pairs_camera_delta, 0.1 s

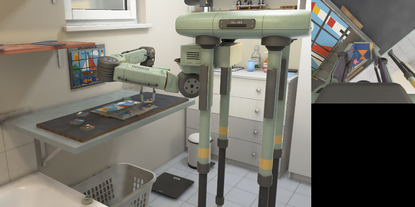R -43 -32 1702, 2 96 27, 100 -4 7, 46. Base. Camera 490, -2 -96 -26

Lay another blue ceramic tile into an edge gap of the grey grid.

position x=-31 y=+14 z=-47 rotation rx=-0.1 ry=+22.0 rz=+6.2 grip=-8 | base forward=+0 left=+0 turn_left=+0.0
